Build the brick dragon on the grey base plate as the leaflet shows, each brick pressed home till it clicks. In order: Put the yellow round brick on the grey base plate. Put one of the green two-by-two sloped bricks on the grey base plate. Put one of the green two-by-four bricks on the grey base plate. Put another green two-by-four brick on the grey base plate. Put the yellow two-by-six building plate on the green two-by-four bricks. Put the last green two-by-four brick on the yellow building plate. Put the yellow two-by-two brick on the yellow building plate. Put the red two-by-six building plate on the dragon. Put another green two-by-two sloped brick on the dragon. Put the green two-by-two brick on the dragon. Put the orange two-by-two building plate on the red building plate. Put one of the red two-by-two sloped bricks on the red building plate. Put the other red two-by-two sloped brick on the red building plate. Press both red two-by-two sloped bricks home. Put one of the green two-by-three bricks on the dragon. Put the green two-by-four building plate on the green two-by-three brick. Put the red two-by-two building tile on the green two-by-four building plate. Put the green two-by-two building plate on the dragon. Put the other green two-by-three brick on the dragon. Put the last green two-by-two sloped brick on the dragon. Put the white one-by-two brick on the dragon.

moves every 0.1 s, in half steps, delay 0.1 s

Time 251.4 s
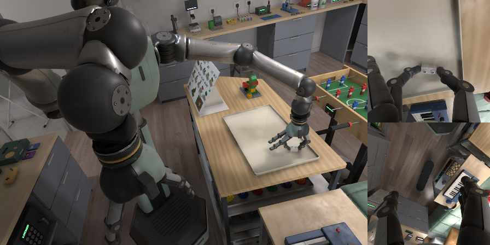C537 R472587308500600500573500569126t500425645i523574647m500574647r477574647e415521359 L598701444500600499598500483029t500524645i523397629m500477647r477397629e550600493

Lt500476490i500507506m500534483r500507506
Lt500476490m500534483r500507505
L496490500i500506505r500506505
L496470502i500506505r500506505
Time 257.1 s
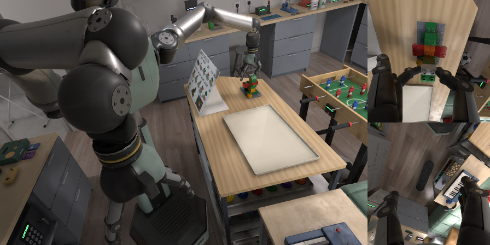C537 R472587308500600500573500569126t500425645i523574647m500574647r477574647e416521359 L582672583500600501599500517025t500522644i523413641m500479645r477422644e516566566

L498500501t500488496i500499499m500518494
Lt500499500i500499500m500501500
Lt500501500m500500501
Li500499499m500500499
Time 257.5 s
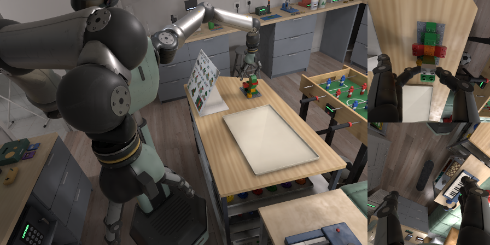C537 R472587308500600500573500569126t500425645i523574647m500574647r477574647e416521359 L582672583500600501599500517026t500522644i523414642m500478646r477422644e516566566

L496500500t500501500m500500499
Lt500501500r500498499
Lt500505500m500496500r500497499
L497494499t500511500i500491494m500491501r500487493
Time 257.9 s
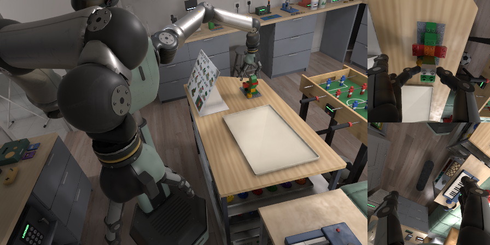C537 R472587308500600500573500569126t500425645i523574647m500574647r477574647e416521359 L582672583500600501599500517030t500524644i523414641m500476645r477421644e516566566

L497478499t500515500i500488491m500487501r500484491
L497460504i500489492m500488501r500484490e496494502
L495444516i500491493r500487491e493490504
L492436531i500494495e492484502
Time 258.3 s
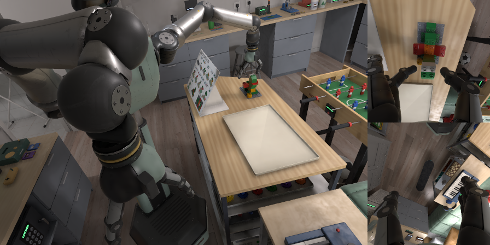C537 R472587308500600500573500569126t500425645i523574647m500574647r477574647e416521359 L582667583500600502599500517055t500537644i523403634m500464647r477405635e514564567

L490448557r500495496
L489468578t500501501r500498498
L488478585i500497498
L488480581
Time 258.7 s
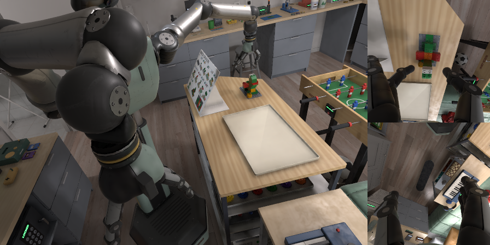C537 R472587308500600500573500569126t500425645i523574647m500574647r477574647e416521359 L580657597499600501599500517060t500540645i523400632m500462647r477399630e516562566

L489482569i500498498r500497498
L490484555i500499499
L493490531r500497498
hold
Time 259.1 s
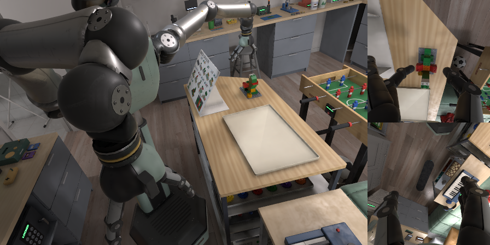C537 R472587308500600500573500569126t500425645i523574647m500574647r477574647e416522359 L579654611499600501599501516060t500540645i523398629m500462647r477398630e521565562

hold
hold
hold
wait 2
L495498498
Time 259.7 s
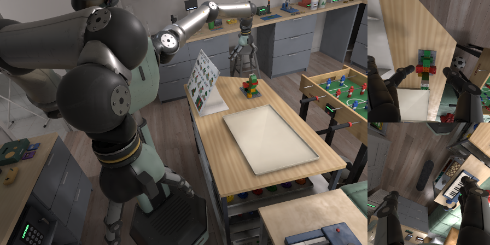C537 R472587308500600500573500569126t500425645i523574647m500574647r477574647e416522359 L579654611499600502599501516060t500540645i523397629m500462647r477398630e521565562

hold
hold
hold
hold
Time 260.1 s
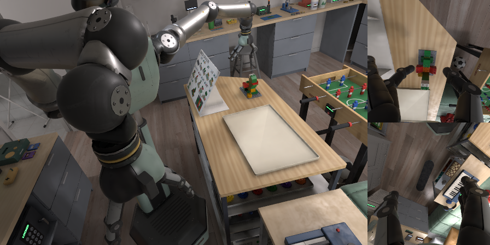C537 R472587308500600500573500569126t500425645i523574647m500574647r477574647e416522359 L578654611499600502599501516060t500540645i523397629m500462647r477398630e521565563

hold
hold
hold
hold
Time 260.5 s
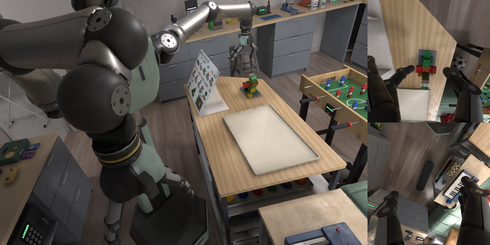C537 R472587308500600500573500569126t500425645i523574647m500574647r477574647e416522359 L578654611499600502599501516060t500540645i523397629m500462647r477398630e521565563

hold
hold
hold
hold
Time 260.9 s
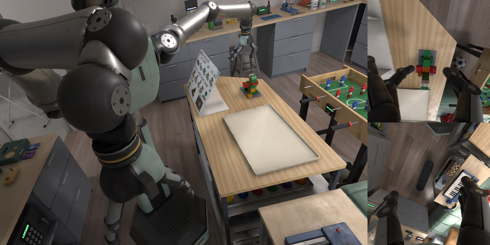C537 R472587308500600500573500569126t500425645i523574647m500574647r477574647e416522359 L578654611499600502599501516060t500540645i523397629m500462647r477398630e521565563

done
